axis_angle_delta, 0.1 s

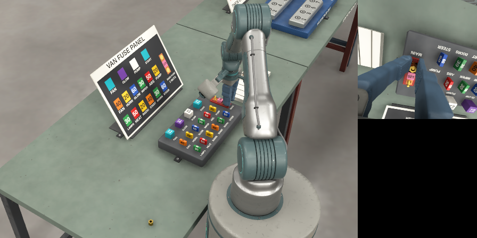R 210 -549 72, 0 0 -100, 33 94 0, 14. Base. Camera 24 973 1346, 18 -72 -67, -97 -25 0

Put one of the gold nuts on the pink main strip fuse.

position: 0.4 0.1 0.0; rotation: -0.02 0.00 -1.00 20.7; gripper: 1.0
base: 0.0 0.0 0.0
